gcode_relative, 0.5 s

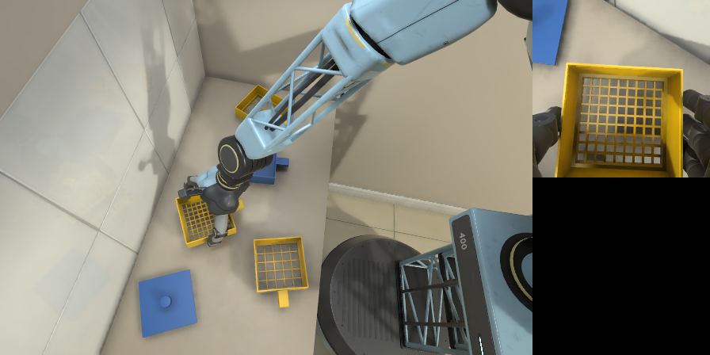R 749 -85 76, 36 19 -91, 46 -89 0, 126, tips 0 -75 177, 30 75 179, 0 75 179, -30 74 179. Camera 602 145 811, 0 -44 -90, -99 -13 6

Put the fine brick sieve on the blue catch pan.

G91 G1 X-46.6 Y-95.5 Z58.5 A-0.4 B0.1 C-11.0 S110.8
